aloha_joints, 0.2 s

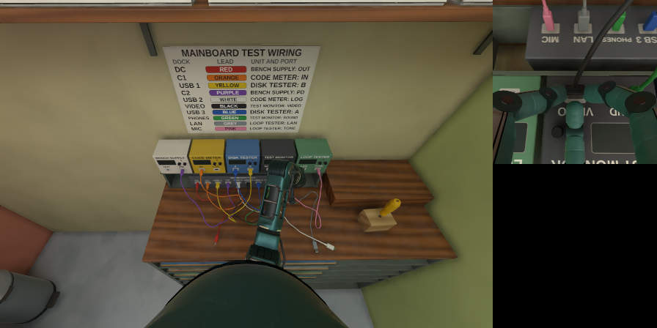R joints 15 22 98 -27 -89 -69, 607 -165 164, 71 0 -71, 35 87 35, 12, tips 0 -18 151, 16 9 151, -6 4 148. Torso joints 774. Base. Head 0 50. Camera 105 0 814, 64 0 -77, 0 -100 0
[0.261, 0.376, 1.707, -0.474, -1.552, -1.198, 0.08, 0.000, -0.018, 0.151, 0.016, 0.009, 0.151, -0.006, 0.004, 0.148, 0.774, 0.000, 0.000, 0.000, 0.001, 0.873]

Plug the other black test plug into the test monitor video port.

[0.262, 0.364, 1.703, -0.466, -1.510, -1.173, 0.00, 0.001, -0.004, 0.144, 0.001, -0.007, 0.140, -0.010, 0.006, 0.150, 0.774, 0.000, 0.000, 0.000, 0.000, 0.871]
